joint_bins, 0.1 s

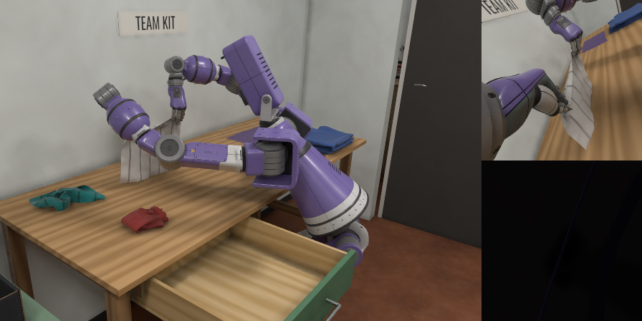R joints 160 36 -104 75 129 -99 -77, 532 -184 1031, 19 -34 -92, -44 81 -38, 0, tips 12 41 125, 21 45 124, 3 50 127, -13 48 122. L joints 125 17 -39 50 96 -96 -49, 635 56 1031, 3 -23 -97, -7 97 -23, 0, tips 14 -40 125, 21 -53 127, 3 -52 126, -13 -47 122. Torso joints 265. Base. Camera -69 1446 1491, 19 -92 -35, -98 -21 3

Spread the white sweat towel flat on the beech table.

123 132 135 139 123 129 136 0 128 128 128 128 128 128 128 128 128 128 128 128 123 135 124 140 133 129 131 1 128 128 128 128 128 128 128 128 128 128 128 128 128 128 128 128
